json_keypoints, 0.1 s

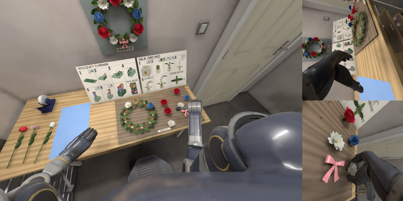R 387 -445 31, -18 -40 -90, 91 -42 0, 29, tips 15 24 124, 24 69 125, 6 68 125, -10 40 65, -21 39 59. L 324 290 135, 64 24 -73, -44 89 -9, 96, tips 15 12 123, 21 -106 124, 4 -106 125, -13 -107 122, -28 -104 102. Base. Head -15 55. Camera 101 -19 709, 55 -15 -82, -26 -97 0
{"right": {"points": [408.9, -397.5, 138.4, 364.8, -434.9, 30.4, 409.5, -455.6, 30.6], "thumb": [14.9, 24.1, 124.3], "index": [23.7, 69.0, 125.3], "middle": [6.4, 67.8, 125.1], "ring": [-9.6, 40.1, 65.4], "little": [-21.0, 38.9, 59.0]}, "left": {"points": [246.8, 261.4, 222.0, 298.5, 342.0, 129.3, 349.6, 238.5, 140.2], "thumb": [15.1, 12.0, 123.1], "index": [21.1, -105.7, 124.2], "middle": [4.0, -106.2, 125.3], "ring": [-12.5, -106.9, 121.5], "little": [-28.1, -104.4, 102.2]}, "base": [0.0, 0.0, 0.000], "head": [-0.263, 0.960]}

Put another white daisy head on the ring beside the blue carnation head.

{"right": {"points": [408.9, -397.5, 138.5, 366.9, -435.9, 30.5, 407.5, -454.6, 30.6], "thumb": [14.9, 27.5, 124.0], "index": [23.6, 67.3, 125.2], "middle": [6.4, 66.7, 125.0], "ring": [-9.6, 40.1, 62.4], "little": [-21.0, 38.9, 57.0]}, "left": {"points": [246.9, 261.2, 222.0, 298.5, 341.9, 129.4, 349.6, 238.4, 140.2]}, "base": [0.1, 0.1, 0.000]}
